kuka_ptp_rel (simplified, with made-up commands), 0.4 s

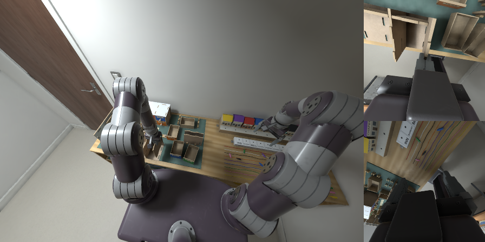R joints 26 26 15 95 0 44 21, 432 -369 365, -1 0 -100, -73 -69 0, 94. L joints 15 31 33 112 0 4 -15, 345 263 205, -1 0 -100, -1 -100 0, 5. Torso joints 929. Base. Camera 15 15 966, 58 12 -81, 20 -98 0

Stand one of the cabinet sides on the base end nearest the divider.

R: PTP_REL {A1 -0.07, A2 0.07, A3 -0.03, A4 -0.09, A5 -0.03, A6 0.07, A7 0.09}
L: PTP_REL {A1 0.04, A2 2.83, A3 1.17, A4 -1.84, A5 -0.01, A6 -2.39, A7 -0.03}
L: GRIP(0.4)
